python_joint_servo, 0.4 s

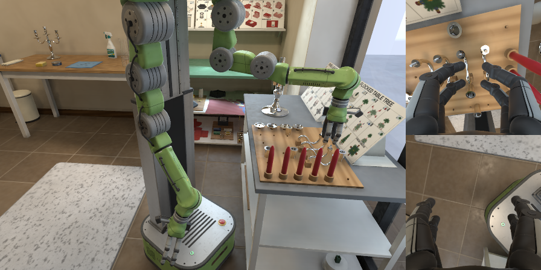R joints 2 -15 6 51 137 65 39, 170 -289 502, -20 -34 -92, -75 66 -8, 126, tips 18 -74 147, 18 74 147, -18 74 147, -18 -74 147. L joints 18 -5 78 19 37 -112 131, 521 343 859, 0 0 -100, 38 -93 0, 27, tips 18 22 146, 18 -22 146, -18 -22 147, -18 22 146. Torso joints 734. Base. Camera 701 -674 1379, -57 66 -49, 76 65 -1
right.servo_j([0.040, -0.259, 0.098, 0.885, 2.394, 1.141, 0.677])
right.gripper.move(0.126)
right.move_thumb(0.018, -0.074, 0.147)
right.move_index(0.018, 0.074, 0.147)
right.move_middle(-0.018, 0.074, 0.147)
right.move_ring(-0.018, -0.074, 0.147)
left.servo_j([0.319, -0.082, 1.357, 0.328, 0.641, -1.958, 2.280])
left.gripper.move(0.027)
left.move_thumb(0.018, 0.022, 0.146)
left.move_index(0.018, -0.022, 0.146)
left.move_middle(-0.018, -0.022, 0.147)
left.move_ring(-0.018, 0.022, 0.146)
torso.move(0.734)
base.move(0.000, 0.000, 0.000)

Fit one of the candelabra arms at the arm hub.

right.servo_j([0.041, -0.255, 0.103, 0.865, 2.395, 1.128, 0.686])
left.servo_j([0.251, -0.015, 1.262, 0.301, 0.608, -1.875, 2.506])
left.gripper.move(0.028)
left.move_middle(-0.018, -0.022, 0.146)
torso.move(0.736)
